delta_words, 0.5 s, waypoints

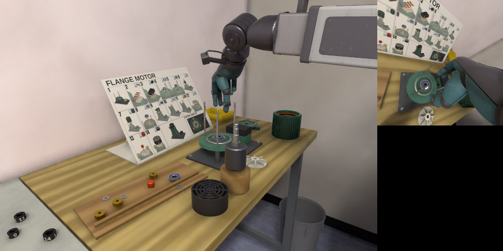R 93 186 713, 4 100 1, -20 0 98, 54, tips 15 13 122, 24 82 123, 7 83 123, -9 32 79, -18 32 70. Base. Camera 1194, -1 33 94, 100 4 0

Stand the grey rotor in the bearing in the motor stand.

R right 4 up 30 near 43 cw 20 tipleft 1 open 14t500493500i500507500m500506500r500500500l501501500 B501500500
